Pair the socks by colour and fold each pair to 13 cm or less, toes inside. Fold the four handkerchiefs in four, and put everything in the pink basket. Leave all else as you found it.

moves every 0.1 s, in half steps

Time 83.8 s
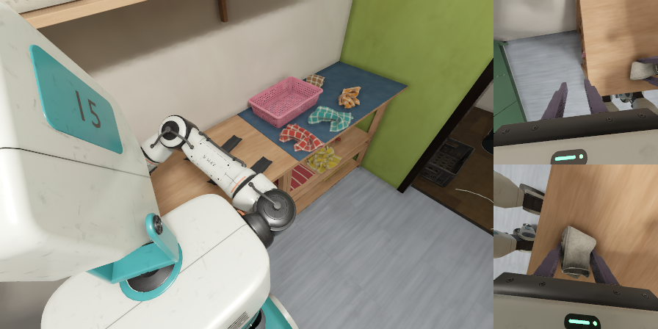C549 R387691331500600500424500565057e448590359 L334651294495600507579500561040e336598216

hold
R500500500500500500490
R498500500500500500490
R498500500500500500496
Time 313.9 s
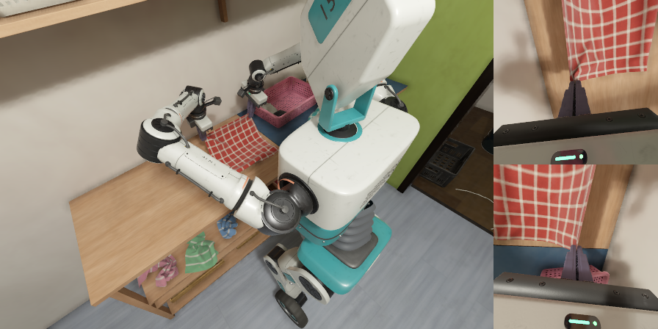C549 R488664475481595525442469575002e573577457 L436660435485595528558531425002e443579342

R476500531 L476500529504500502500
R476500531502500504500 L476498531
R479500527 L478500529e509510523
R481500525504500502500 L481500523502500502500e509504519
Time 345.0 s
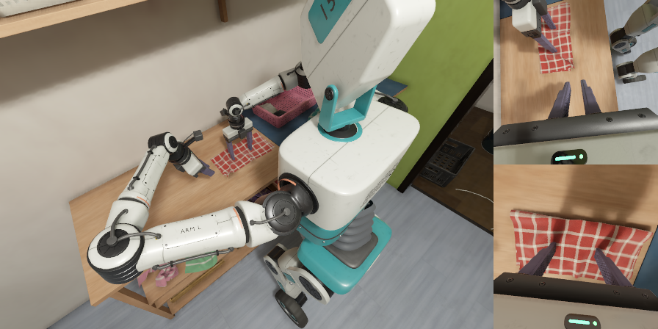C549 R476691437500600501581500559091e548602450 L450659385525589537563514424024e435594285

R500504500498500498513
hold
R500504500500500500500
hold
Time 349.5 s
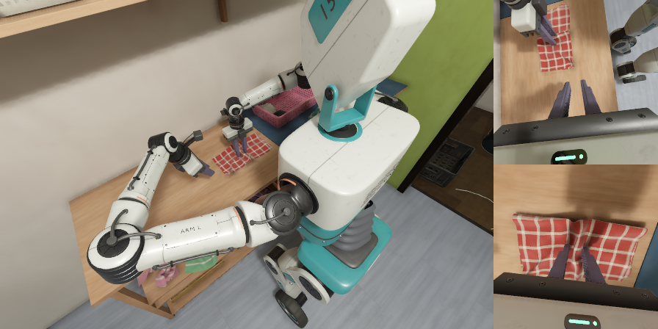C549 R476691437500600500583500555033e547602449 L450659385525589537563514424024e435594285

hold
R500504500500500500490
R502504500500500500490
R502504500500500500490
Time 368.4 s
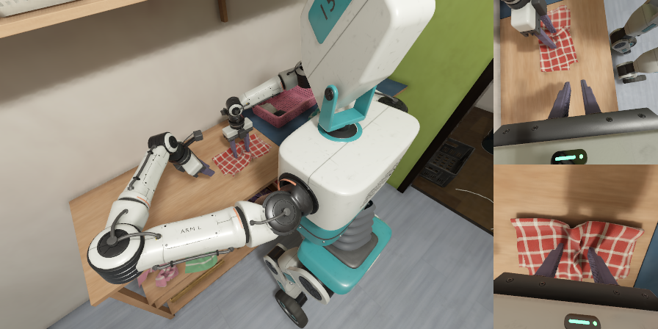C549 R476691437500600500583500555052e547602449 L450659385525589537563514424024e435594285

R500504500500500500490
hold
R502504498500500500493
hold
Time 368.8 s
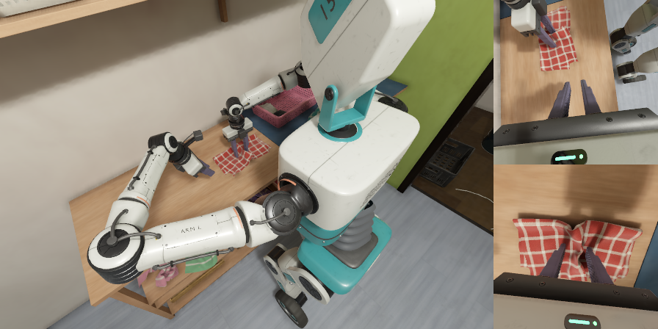C549 R476691437500600501583500556047e547602449 L450659385525589537563514424024e435594285

R502504500498500498493
hold
R500504498500500500500
hold
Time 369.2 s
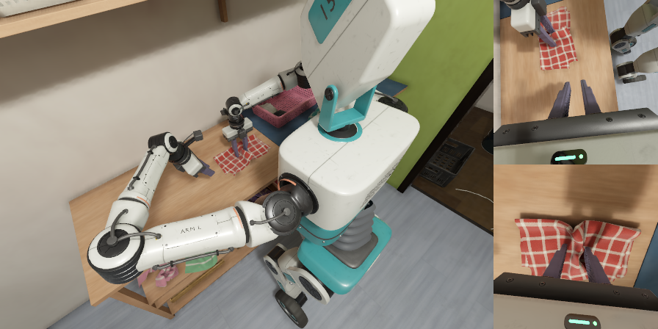C549 R476691437500600500583500556041e547602449 L450659385525589537563514424024e435594285

R502504500
hold
R502504500500500500492
hold
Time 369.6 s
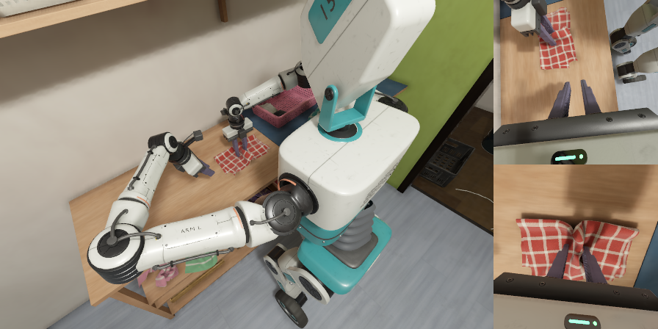C549 R476691437500600500583500556033e547602449 L450659385525589537563514424024e435594285

hold
hold
R500504498500500498492
hold
R502504500498500500503
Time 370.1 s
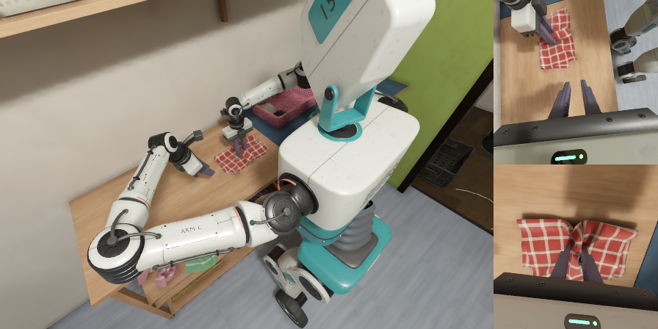C549 R476691437500600501583499556025e547602449 L450659385525589537563514424024e435594285

hold
R502504500500500500493
hold
R500504498500500500490
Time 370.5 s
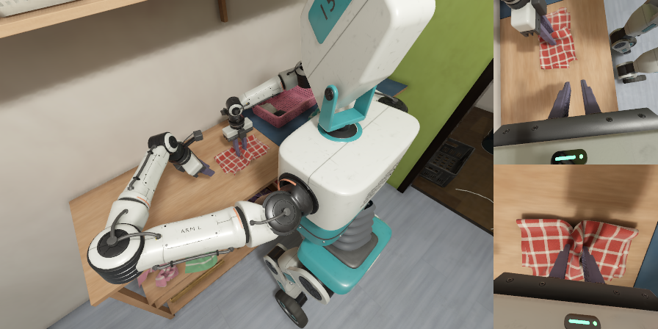C549 R476691437500600500583500556028e547602449 L450659385525589537563514424024e435594285

R500504498500500500490
R502504500500500500490
R502504500
hold
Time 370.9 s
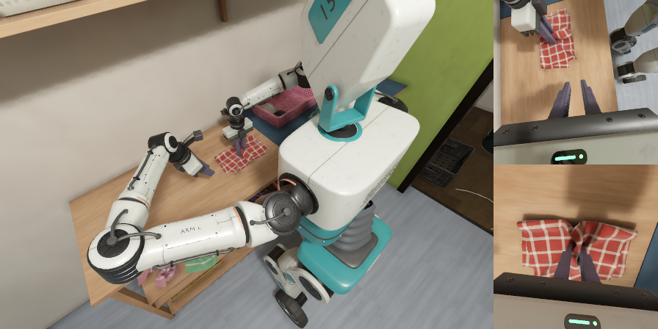C549 R476691437499600500583500556018e547602449 L450659385525589537563514424024e435594285

R502504500500500498492
hold
hold
hold
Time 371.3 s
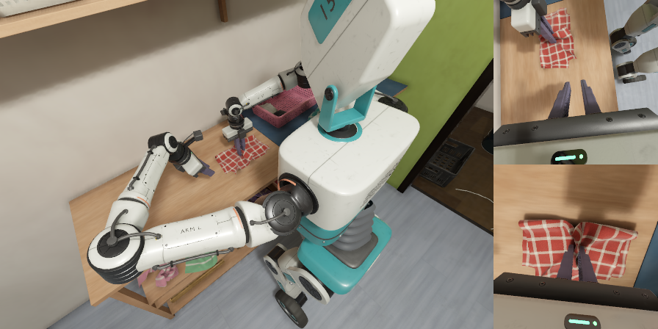C549 R476691437500600501583500556012e547602449 L450659385525589537563514424024e435594285

R502504500500500500494
R502504500500500500494
hold
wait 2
R500508500498500500490
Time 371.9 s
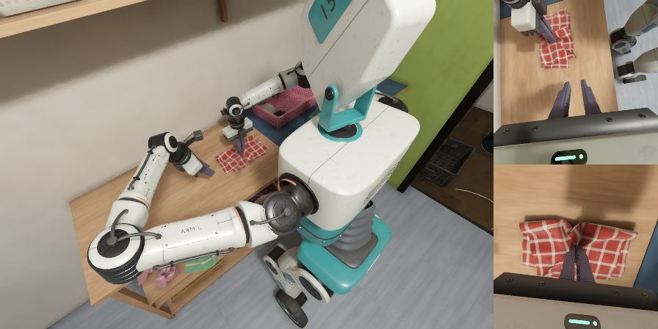C549 R476690437500600501583500556005e547602449 L450659385525589537563514424024e435594285

hold
hold
R500506500500500498500
hold
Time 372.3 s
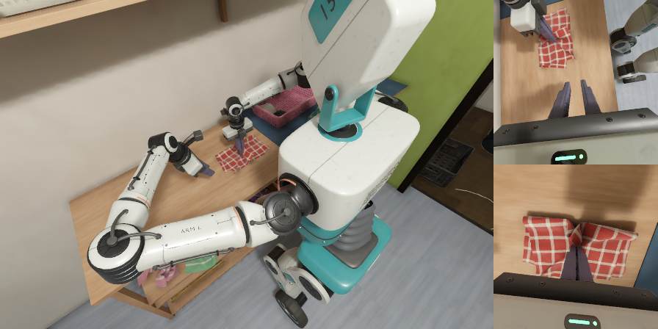C549 R476690437500600500583500556003e547602449 L450659385525589537563514424024e435594285

hold
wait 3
R502498500
R502486500
R502476500
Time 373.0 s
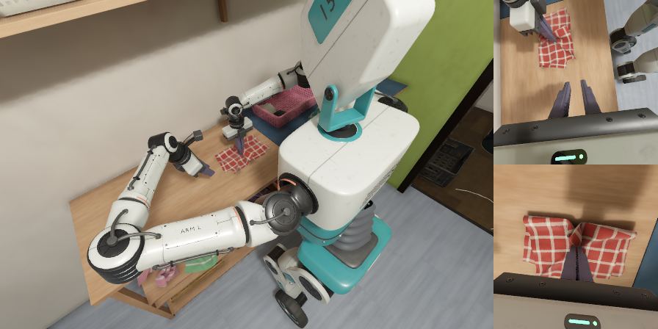C549 R476689437500600500583500556003e547601449 L450659385525589537563514424024e435594285

R500470500
R500470500
R500476500
R500486500
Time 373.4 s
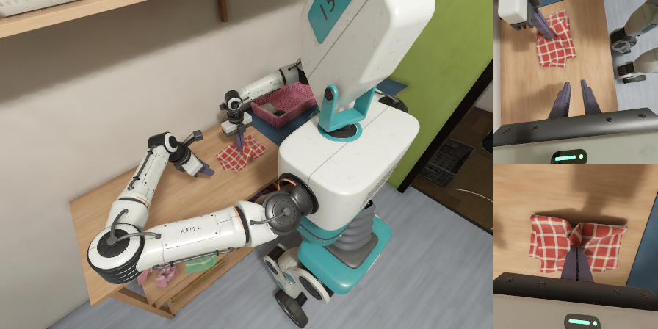C549 R476683437500600500583500556003e548598449 L450659385525589537563514424024e435594285

hold
hold
hold
hold
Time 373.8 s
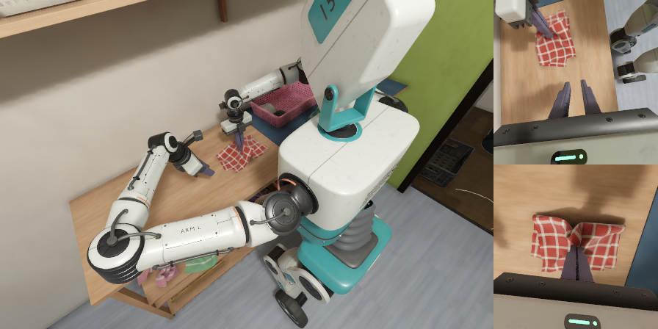C549 R476682437500600500583500556003e548598449 L450659385525589537563514424024e435594285

hold
R500498500
R500490500
R500478500
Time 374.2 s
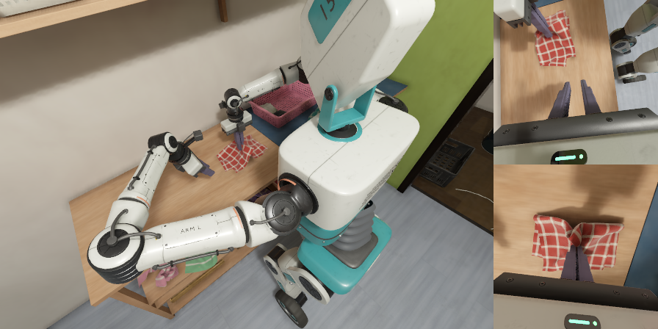C549 R476681437500600500583500556003e548597449 L450659385525589537563514424024e435594285

R500470500
R500466500
R500468500
R500474500
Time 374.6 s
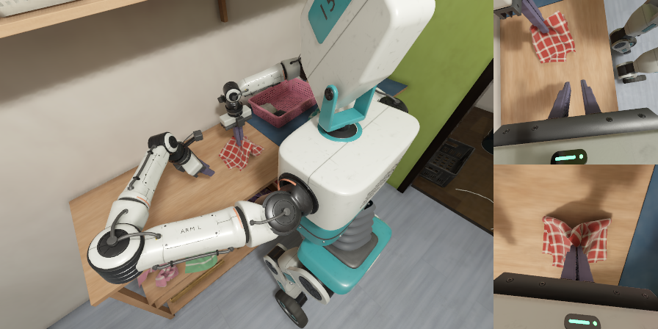C549 R476674437500600500583500556003e549594449 L450659385525589537563514424024e435594285

R500486500
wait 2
R500500500
R500498500
R502486502
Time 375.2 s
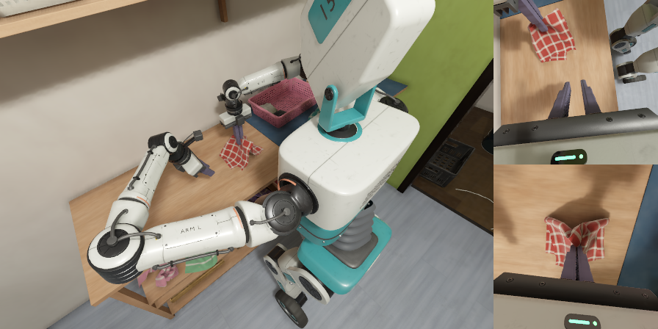C549 R476672437500600500583500556003e549593449 L450659385525589537563514424024e435594285

R502472502
R502460502
R504454502
R504450504
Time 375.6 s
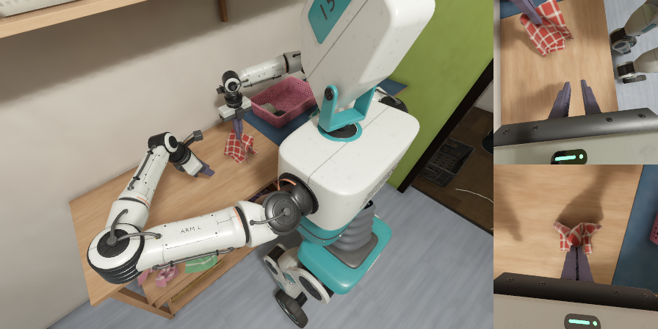C549 R477663437500600500583500556003e551589449 L450659385525589537563514424024e435594285

R506448504
R504448502
R504452502
R502460502
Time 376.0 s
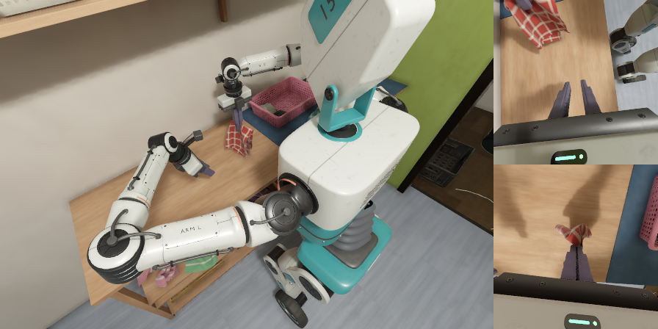C549 R478653438500600500583500556003e552584448 L450659385525589537563514424024e435594285

R502468502
R502482500
hold
R500500500
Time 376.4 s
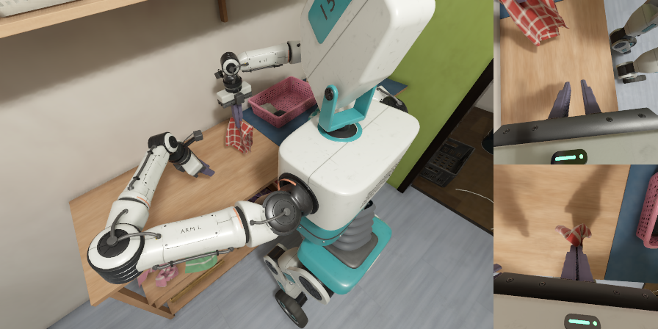C549 R478649438500600500583500556003e553582448 L450659385525589537563514424024e435594285

hold
hold
hold
hold
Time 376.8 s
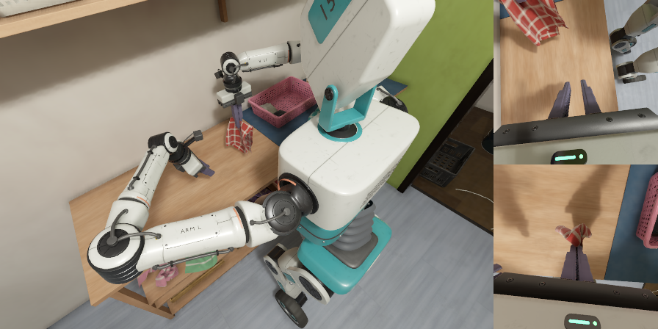C549 R478649438500600500583500556003e553582448 L450659385525589537563514424024e435594285

hold
hold
hold
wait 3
R519476525502500498500
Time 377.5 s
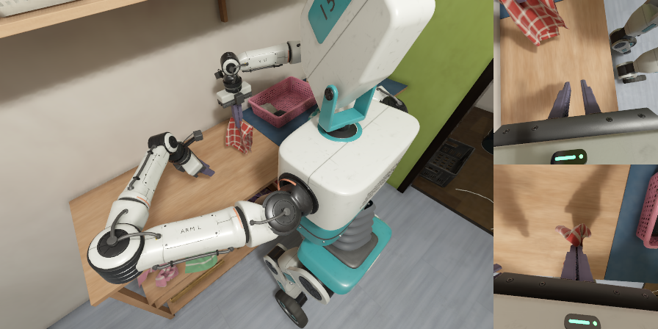C549 R479649439501600500583499556003e553582448 L450659385525589537563514424024e435594285

R537452548502500496500
R545442559502500496500e538470510
R547446559504498494500
R547452559504498494500
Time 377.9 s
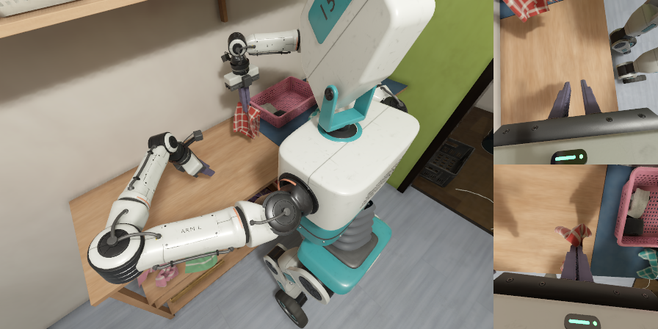C549 R489637451503600503583495556003e560577450 L450659385525589537563514424024e435594285

R547460561504498494500
R551470561
R551478561504500494500
R553484563506500492500
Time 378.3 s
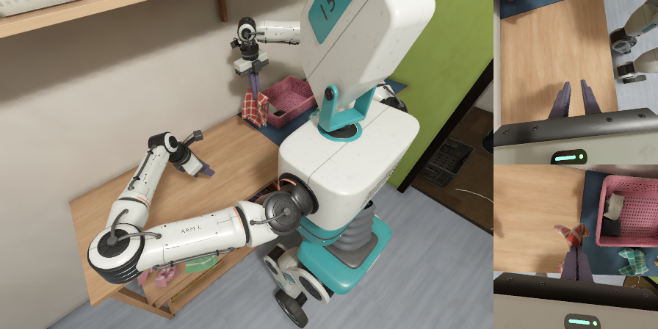C549 R500630465507600506582491557003e568575453 L450659385525589537563514424024e435594285

R555490565506498492500
R558494567506498492500
R560496569508498492500
R560496569508498494500
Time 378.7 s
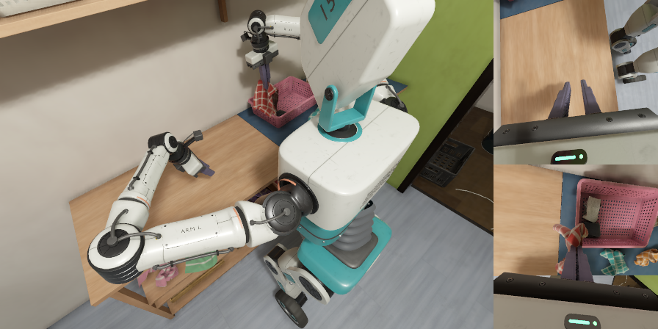C549 R513629480512599511580484557003e576575456 L450659385525589537563514424024e435594285

R562496569508498492500
R564496570508498492500
R564496572508498492500e536496506
R564496572508498492500
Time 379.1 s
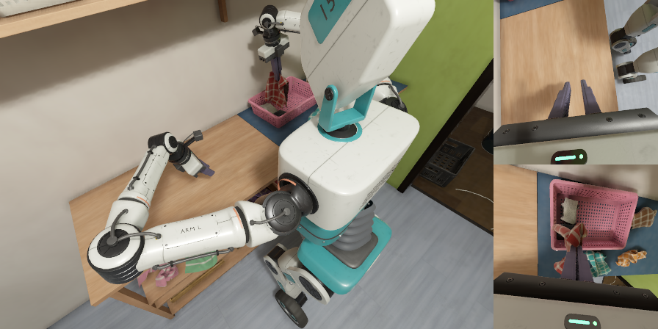C549 R527628495517597517578476557003e584575458 L450659385525589537563514424024e435594285

R562496569508498492500
R562498569508500492500
R562498569508500492500
R561498565508498492500
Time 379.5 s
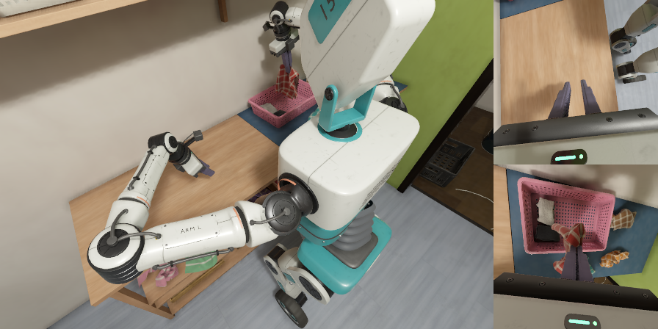C549 R541628511522595522577469556003e590576460 L450659385525589537563514424024e435594285

R561498565508498492500
R561500565508498492500
R561502565511498491500
R562502567511498491500
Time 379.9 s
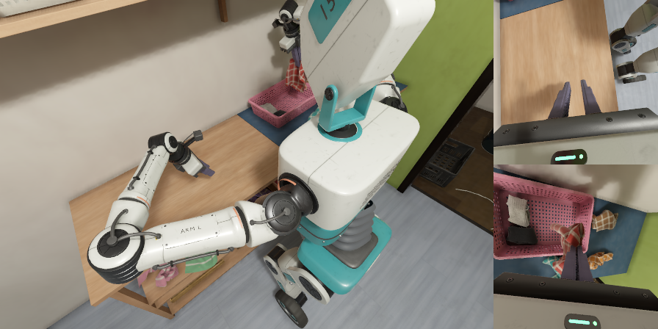C549 R554628525527592529573461555003e595578461 L450659385525589537563514424024e435594285

R566502570511498491500
R566504572511498491500
R564506570511498489500
R563506565513498489500
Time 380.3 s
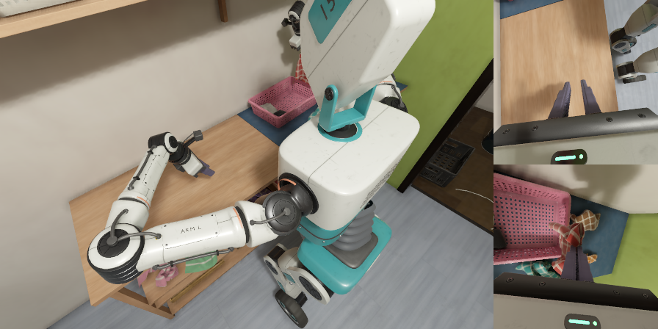C549 R569629540534587535569452553003e597581462 L450659385525589537563514424024e435594285

R557508561513498491500
R551508555511498491500e504506502
R545510549511498489500
R534512540511498491500
